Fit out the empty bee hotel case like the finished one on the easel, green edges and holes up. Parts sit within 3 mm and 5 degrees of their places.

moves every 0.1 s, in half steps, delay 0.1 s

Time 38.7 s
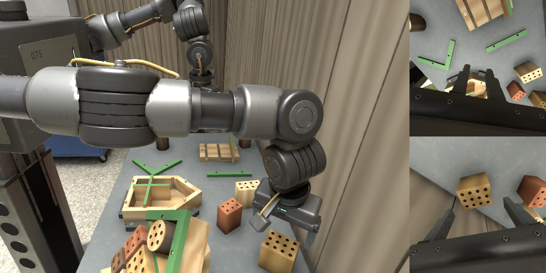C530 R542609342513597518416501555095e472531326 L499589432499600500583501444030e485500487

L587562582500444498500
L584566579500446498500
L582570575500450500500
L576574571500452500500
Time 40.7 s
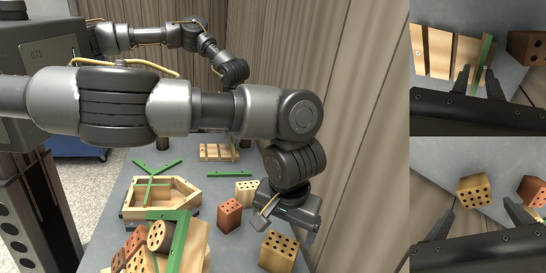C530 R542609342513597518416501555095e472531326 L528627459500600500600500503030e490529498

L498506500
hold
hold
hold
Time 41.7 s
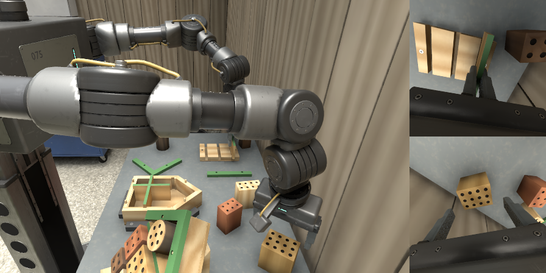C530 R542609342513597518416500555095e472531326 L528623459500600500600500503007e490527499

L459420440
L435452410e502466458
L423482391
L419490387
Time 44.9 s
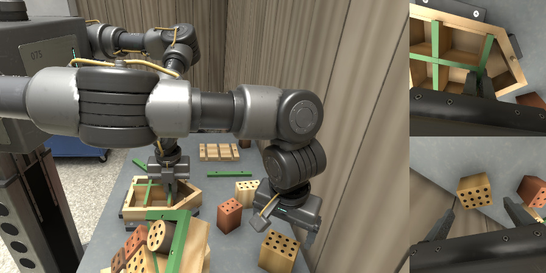C530 R542609342513597518416501555095e472531326 L477627388501600500600499503007e483530442

hold
R502512500 L500500500500500500513
R502522498
R502530498502498502500
R504528498
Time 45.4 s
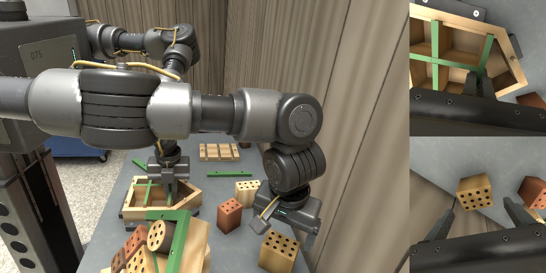C530 R542611342513597518416500555095e472532327 L477627388501600500600499503008e483530442

R504532502500500500500
R502532502 L500494502
R500526500 L500474500
R498516498500500500460 L500452500
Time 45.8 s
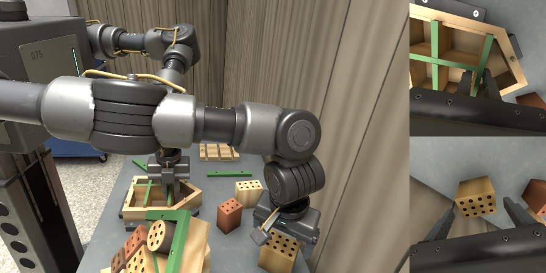C530 R543617342512597519416500554095e473537330 L477627388501600500600499503020e483530442

R500508500500500500460 L500438500
R500502500500500500460 L498440502
R500500502500500500460 L498460502
R500500500500500500460
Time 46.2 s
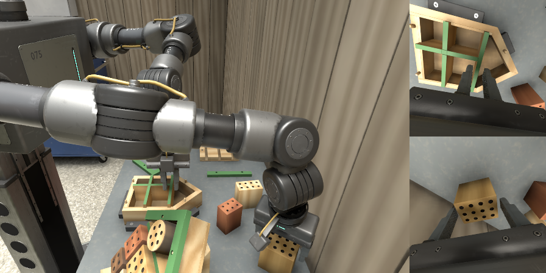C530 R543620342512597519416500554075e473539331 L477616388501600500600499503020e483523443

R500500500500500500490
R500500500500500500490
R500500500500500500490
hold
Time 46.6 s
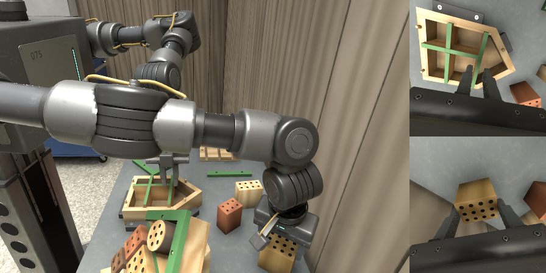C530 R543620342512597519416500554070e473539331 L477614388501600500600499503020e483522444

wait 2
R498482500 L511502515500492500540e505492514
R496460502500496500500 L525502532500480500540e513496533
R481428512496482500500 L545502562500464500540e525502564
R460410527492466499500e481422442 L559502583500450502530e531510585
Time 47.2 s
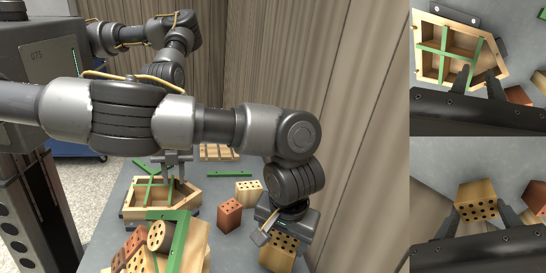C530 R542615342511597519415500553070e473536330 L480615391501600500599499511040e484521446

R430410540490442499500e473412434 L572502600500442500500e529508603
R407430552488424501500e470414445 L575498605500438500500e522500600
R391456559488410501500e475430462 L575496605500438500500e512482593
R384474563488404503500e480444478 L575494605500436500500e508480593
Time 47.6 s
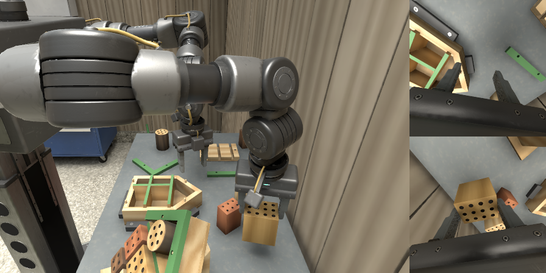C530 R528600350506599515401504514070e469521319 L494615411500600500587500549062e489522464

R382486564492402505500e487458491 L575492605500436500500e504490591
R384492565493402507500e494466503 L577490605500436500500e501498588
R384496566497400508500e497470512 L579490607500438500500
R384498566499402510500 L577490605500438500500
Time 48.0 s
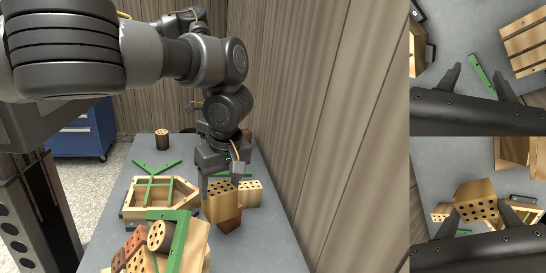C530 R503597364494599509417500444070e465510316 L511613434500600499554501584062e490520486

R382500564501400510500 L575488605502438500500
R382502564503400512500 L575486605502436500500
R386506563507404513500 L577486605500436500500
R395510559507412513500 L575486605500438500500
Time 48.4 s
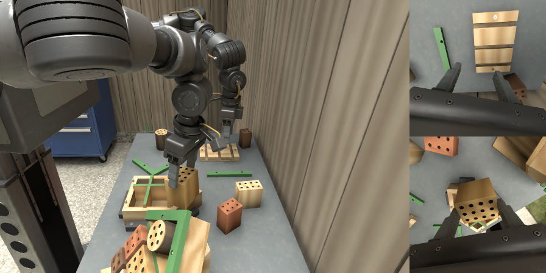C530 R481597376483599503469497405070e467507322 L526611454500600500514500599062e489521498

R420518547507432511500e513500539 L576490603500440500500
R447522530505458508500 L568494594502444500500
R475516512503480506500 L552502571502456498500
L535510541502472498500
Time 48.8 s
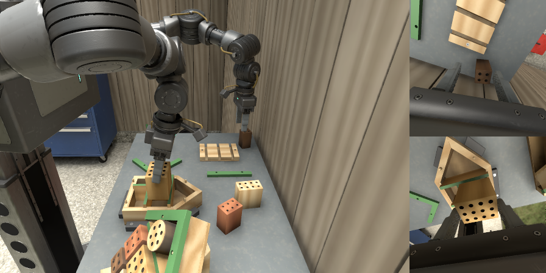C530 R469601383478597499502500400070e469508328 L539609473499600499476500597062e488523502

L516510519
hold
L498498500500500500500
hold
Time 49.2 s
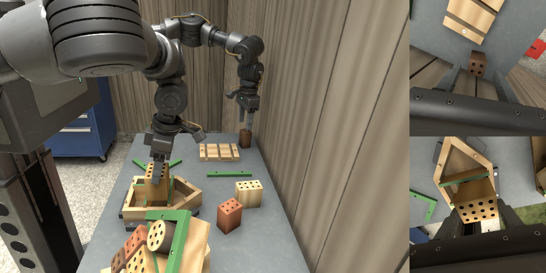C530 R469601382477597500503500400070e469508328 L541611476500600500471500596062e489525502

hold
R498504502
R496508502 L500500500
R496512502 L500500500
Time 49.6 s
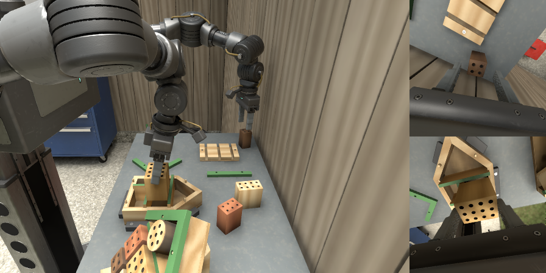C530 R469602383477597500503500400070e469508328 L541611475500600500471500596062e489525501

R500518500
R500534500
R500552500
R500562500
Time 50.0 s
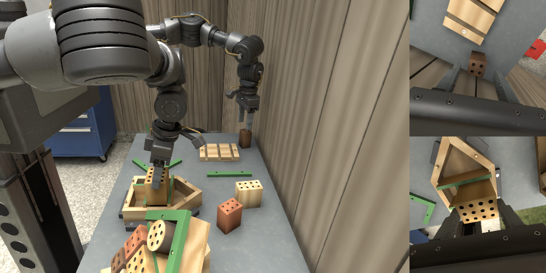C530 R469607383477597500503500400070e470511329 L541611475500600500471500596062e489525501

R500560500
R500544500
R498526498
hold
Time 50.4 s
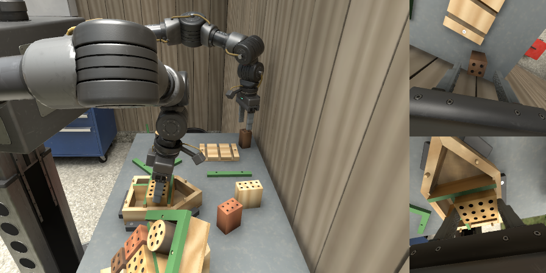C530 R469618383477597500503500400070e472521330 L541611475500600500471500596062e489525501

R500502500
hold
hold
R500502500500498500513
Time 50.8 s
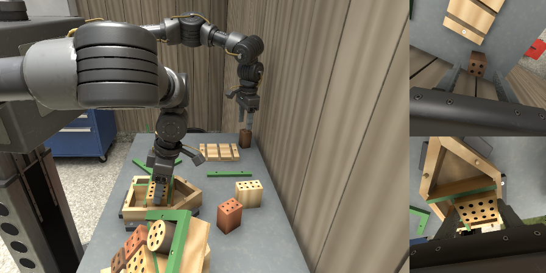C530 R469618383477597499503500400070e472521330 L541611475500600500471500596062e489525501

hold
hold
hold
R500488500
R500472500
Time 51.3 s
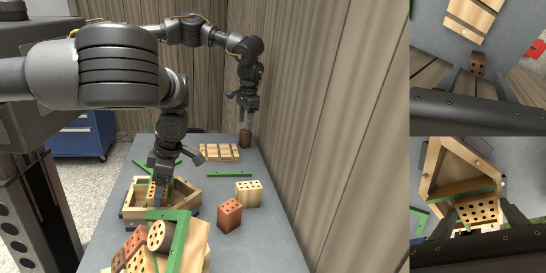C530 R469618383477597499504500400083e472521330 L541611475500600500471500596062e489525501

R514456495498510496496
R541448487495524494500
R578458480491544489500e491464491
R607480473489560487500e496482500 Le500492500
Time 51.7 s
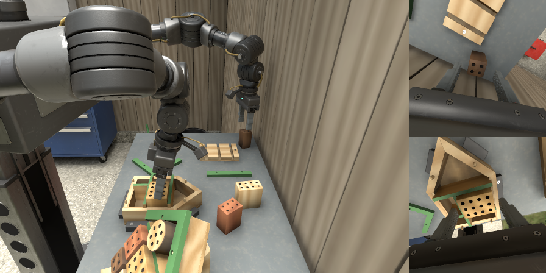C530 R472611382479598499497499400079e471516329 L541611475500600500471500596062e489525501

R625498466489570483500e500500500
R631502465492574481500e503508506
R631500465494574481500
R625498466496572482500
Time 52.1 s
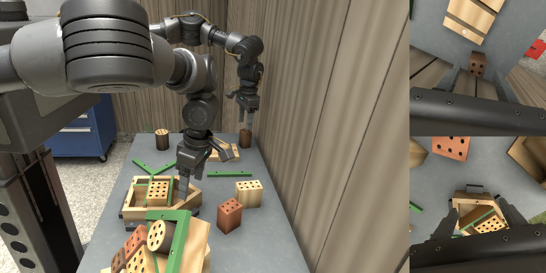C530 R495608376489599500454495411079e471514329 L541611475500600500471500596062e489524501

R605506471497560484500
R574516480497542488500
R539520489499522494500
R514512495
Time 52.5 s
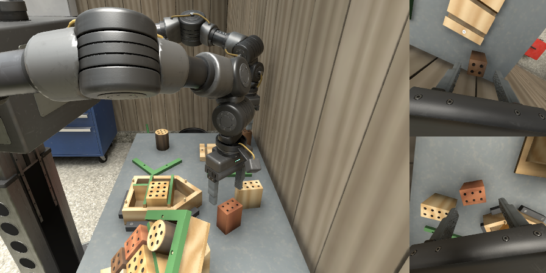C530 R517610370499600500421499438079e473519334 L541611475500600500471500596062e489524501

R504502498500502498500
R500500500
hold
hold
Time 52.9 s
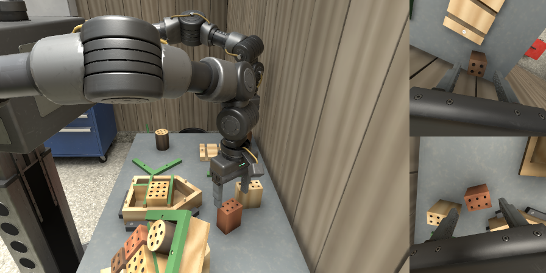C530 R518611370500600500420500440079e473519334 L541611475500600500471500596062e489524501

hold
R498520500
R496540500
R498546500
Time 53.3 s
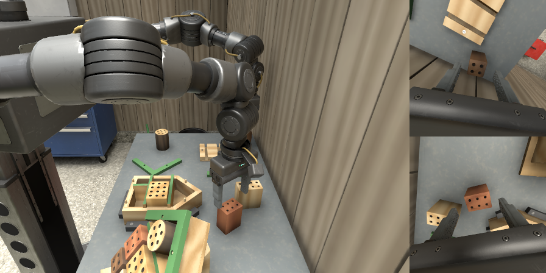C530 R517613370500600500420500440079e473522334 L541611475500600500471500596062e489524501

R500536500
R500524500
R500514500500500500460
R500506500500500500460
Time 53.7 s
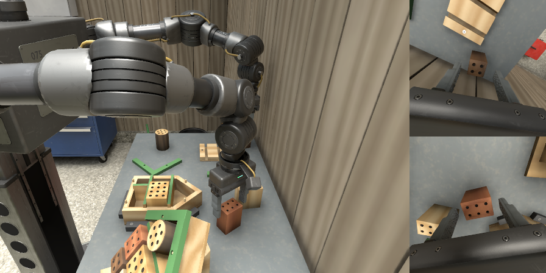C530 R517620370500600500420500440079e474526334 L541611475500600500471500596062e489524501

R498504500500500500460
R500500500500500500460
R500500500500500500490
R500500500500500500490
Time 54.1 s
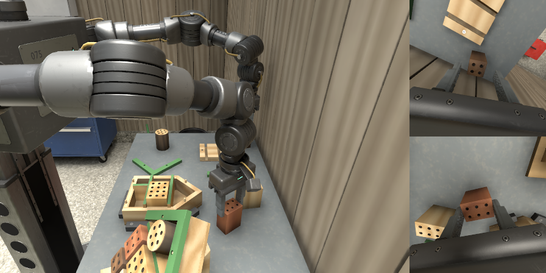C530 R517620370500600500420500440054e474526334 L541611475500600500471500596062e489524501

R500500500500500500490
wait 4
R494480503500502500500
R483458509500506500500
R456432526500516500500
R426422544500526500500e485436483
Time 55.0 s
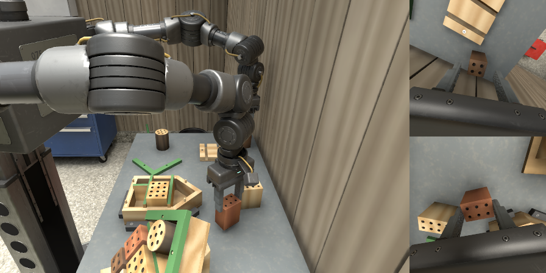C530 R515615371500600500418500442054e473524333 L542611475500600500471500596062e489524501

R401424558500534500500e485430491
R388434565500538500500e486432505
R382446570500542502500e489440517
R380456572502542502500e492454527
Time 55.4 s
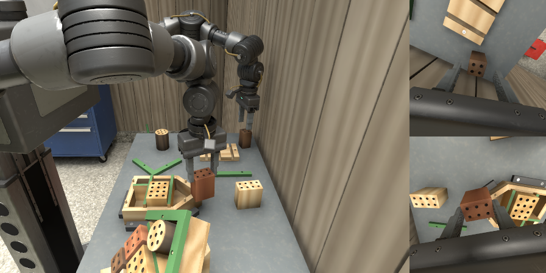C530 R496601382501600500407501463054e470511331 L541611475500600500471500596062e489524501

R380468572502544502500e497468536
R386480567502542502500e496464550
R409498553500532502500e500474550
R439512535500520502500e503494538
